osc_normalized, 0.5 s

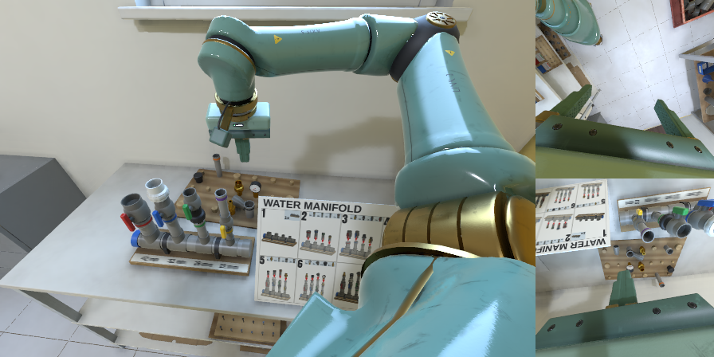R 414 -304 381, 18 -19 -97, 71 71 -1, 0. L 212 580 529, 0 0 -100, 0 100 0, 110. Base. Head -46 40. Camera 107 -61 641, 53 -55 -64, -72 -70 0

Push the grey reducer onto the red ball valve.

[0.070, -0.053, -0.055, 0.042, -0.013, -0.188, 0.41, 0.000, 0.000, 0.000, 0.000, 0.000, 0.000, -1.00, 0.000, 0.000, 0.000, 0.000, 0.000]
